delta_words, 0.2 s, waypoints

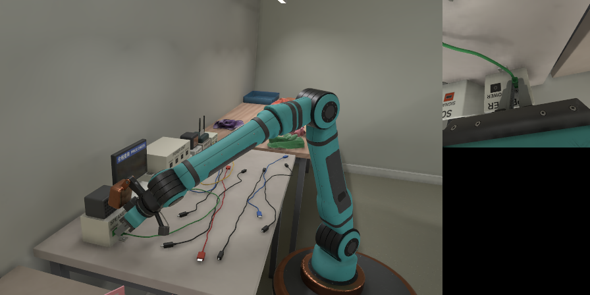R -276 551 867, -65 73 21, -29 1 -96, 10. Camera 602, 1 31 95, 100 -4 0

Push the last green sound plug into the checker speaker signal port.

R right 1 near 1 tipaway 0 open 20
